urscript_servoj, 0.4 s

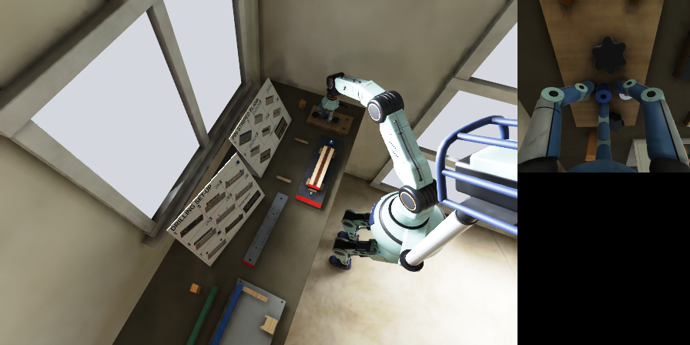R joints 41 47 67 7 60 -103, 454 -414 39, -1 0 -100, 51 86 0, 34, tips 0 -25 146, 22 12 147, -21 12 147. Torso joints 249. Base. Camera 343 646 1238, 23 -42 -88, -90 -43 -3
servoj([0.7185, 0.8156, 1.1694, 0.1158, 1.0496, -1.8032])
rq_move(195)
set_thumb([0.000, -0.025, 0.146])
set_index([0.022, 0.012, 0.147])
set_middle([-0.021, 0.012, 0.147])
set_torso([0.249])
set_base([0.000, 0.000, 0.0000])

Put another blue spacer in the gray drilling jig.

servoj([0.7186, 0.8145, 1.1703, 0.1157, 1.0488, -1.8031])
rq_move(215)
set_thumb([0.000, -0.019, 0.146])
set_index([0.018, 0.010, 0.147])
set_middle([-0.016, 0.009, 0.147])
